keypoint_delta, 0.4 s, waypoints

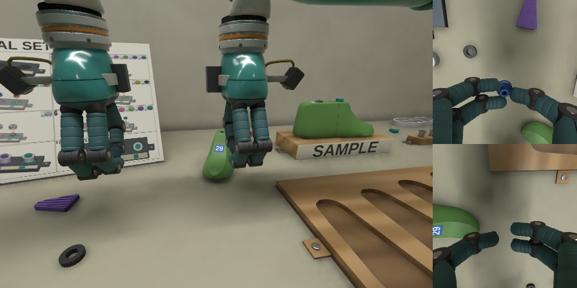R 34 128 256, 1 100 0, 20 0 -98, 14, tips 0 -16 130, 12 15 131, -12 15 131. L -145 127 226, 1 100 0, -18 0 98, 7, tips 0 14 130, 12 -15 131, -12 -5 130. Base. Head -15 22. Camera 1055, 0 37 93, 100 0 0

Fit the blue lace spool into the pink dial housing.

R500500500501500495499500504t500500500i500500500m500500500 L500500500502500493499500507t500495497i500507497m500500500 B499496636 E500500
